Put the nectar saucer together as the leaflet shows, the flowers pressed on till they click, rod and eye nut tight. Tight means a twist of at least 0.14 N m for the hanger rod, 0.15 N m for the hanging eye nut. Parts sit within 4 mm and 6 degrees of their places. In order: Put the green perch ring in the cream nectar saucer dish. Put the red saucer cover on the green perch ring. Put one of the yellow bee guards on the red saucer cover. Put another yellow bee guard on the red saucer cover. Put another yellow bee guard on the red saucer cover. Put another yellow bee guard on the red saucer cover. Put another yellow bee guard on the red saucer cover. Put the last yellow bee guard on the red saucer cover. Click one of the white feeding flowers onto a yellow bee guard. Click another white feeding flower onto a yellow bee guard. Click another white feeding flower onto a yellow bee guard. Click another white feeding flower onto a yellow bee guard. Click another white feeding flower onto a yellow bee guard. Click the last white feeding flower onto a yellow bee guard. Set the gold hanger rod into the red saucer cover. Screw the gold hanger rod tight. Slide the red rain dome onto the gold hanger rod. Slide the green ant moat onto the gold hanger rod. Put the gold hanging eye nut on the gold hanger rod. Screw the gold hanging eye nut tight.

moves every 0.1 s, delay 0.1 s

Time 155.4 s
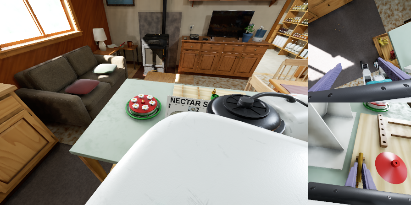C540 R615629342438577514522500597016e607537292 L390535236500600500547500588128e422483170 E438540

hold
hold
R499500500
R499495500
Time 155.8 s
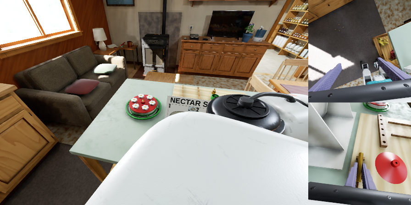C540 R615629342438577515522500597016e607537292 L390535237500600500547500588128e422483170 E438540

R499487500
R500474500
R501460500e496470497
R499452501e494465498
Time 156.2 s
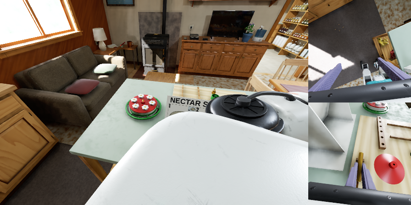C540 R615621342439578515523500597015e606528291 L390535236500600500547500588128e422483170 E438540

R496449503500498500500e490462502
R490458510501496497500e486460509
R481476520502492493500
R473492528502489490500
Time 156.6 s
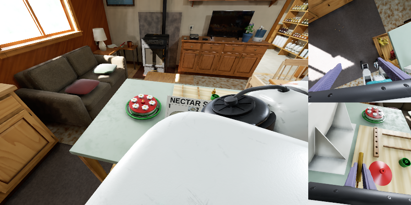C540 R612602345441580513518498598017e600511294 L390535237500600500547500588128e422483170 E438540

R469499533502488487500
R468501534503488487500
R469501534503487487500
R469501534503487487500
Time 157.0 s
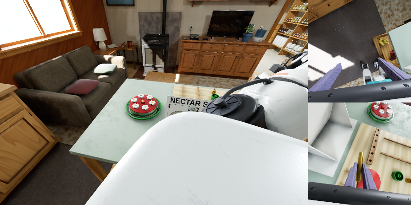C540 R598602360456590505499493600017e592500304 L390535237500600500547500588128e422483170 E438540

R469501534503488487500e474483528
R468500534503488487500
R467500533503487487500
R467500531504487487500
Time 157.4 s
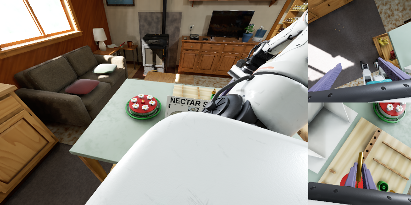C540 R584602375476597502478492597017e579494316 L390535236500600500547500588128e422483170 E438540

R466500529505488488500
R464499526506488488500
R463499524506487488500
R462498521507487488500
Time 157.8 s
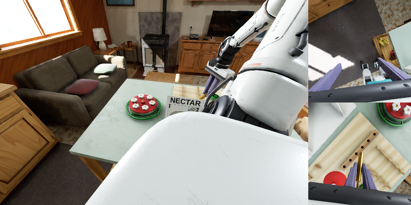C540 R569603387495600506458492590017e565489325 L390535237500600500547500588128e422483170 E438540

R460498519507487489500e457488512
R459498516508487489500e453488510
R458498513509487489500
R458498510509488490500e457491502
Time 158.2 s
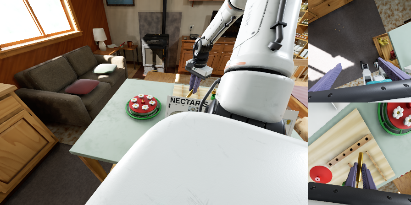C540 R551602395511598518439492579017e544484329 L390535236500600500547500588128e422483170 E438540

R459498506508488491500e465494500
R459498504509488492500e478497499
R458498502509488493500e490499499
R457498500510489493500e494502502
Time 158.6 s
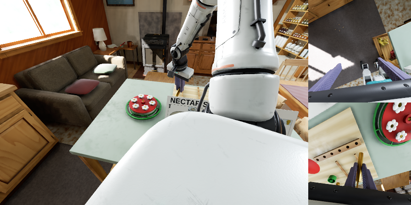C540 R533602398520592533425493565017e533482329 L390535237500600500547500588128e422483170 E438540

R456497499511488493500e492503504
R453497498511487493500e487505506
R452497497511487493500e487509509
R452497497512487493500e488515514
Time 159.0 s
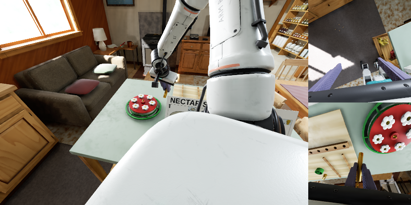C540 R513601397522583551413493549017e527485332 L390535237500600500547500588128e422483170 E438540

R451497497512487493500e488519518
R452497497511487493500e485522518
R455497497510488493500e482522516
R461498497509490494500e482521513
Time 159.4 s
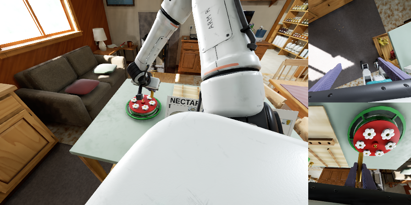C540 R491600396520570569405497530017e520493339 L390535237500600500547500588128e422483170 E438540

R473504497505494497500e488520512
R485509498502497499500e495518511
R494506500e499510507
hold
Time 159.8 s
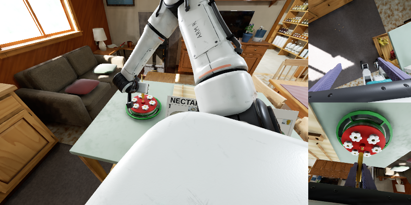C540 R481602395517564575403500523017e516500344 L390535236500600500547500588128e422483170 E438540

hold
hold
hold
R500503499501500500500e499505502
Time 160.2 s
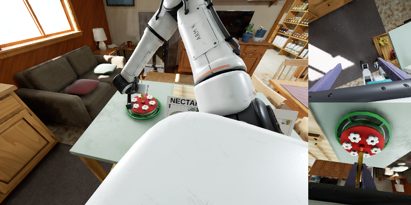C540 R481602395517564575403500522017e517501344 L390535237500600500547500588128e422483170 E438540

R500506499502500499500e499509505
R501507500e501510506
R500507500e503509506
R500507500e503509506
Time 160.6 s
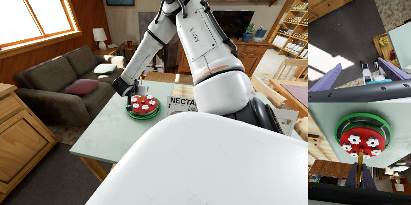C540 R481605395518563576403500522017e517505346 L390535236500600500547500588128e422483170 E438540

R500506500e503508505
R500503500
hold
hold
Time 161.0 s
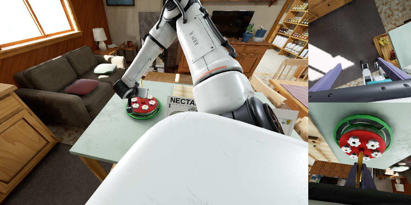C540 R481607395518563576403500522017e517507348 L390535237500600500547500588128e422483170 E438540

R500501500500500500511
hold
hold
hold
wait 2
